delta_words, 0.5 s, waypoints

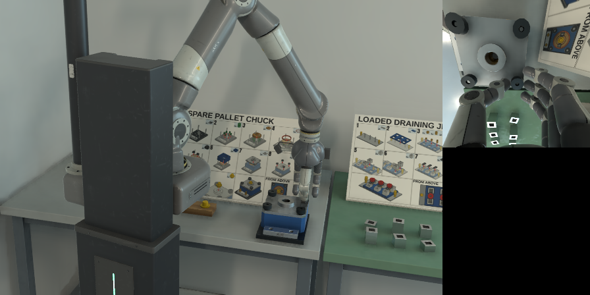R 280 727 1628, 1 100 3, 22 -3 97, 26, tips 0 -24 176, 30 22 178, 0 26 178, -30 21 178. Base. Camera 1575, 1 34 94, 100 -3 0

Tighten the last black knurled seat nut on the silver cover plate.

R left 2 down 1 away 1 cw 47 close 20t500513495i500494498m500491498r500494498 B500500500
